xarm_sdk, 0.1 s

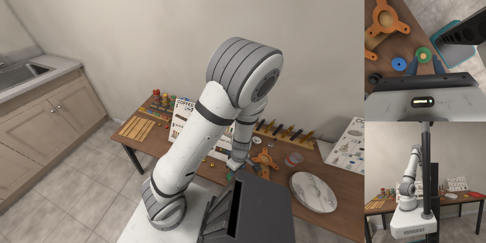R -187 -272 96, -21 12 -97, 49 87 0, 38. Base. Head -66 47. Camera -44 77 757, 28 -62 -73, -91 -41 0
arm.set_servo_cartesian([-186.9, -271.6, 96.0, -180.0, -14.0, 150.4])
arm.set_gripper_position(293)
base.move(0.0, 0.0, 0.0)
head.move(-65.8, 47.0)

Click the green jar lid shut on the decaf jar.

arm.set_servo_cartesian([-187.0, -271.6, 92.8, -179.8, -14.2, 150.5])
base.move(-0.1, 0.0, 0.0)
head.move(-65.7, 47.0)
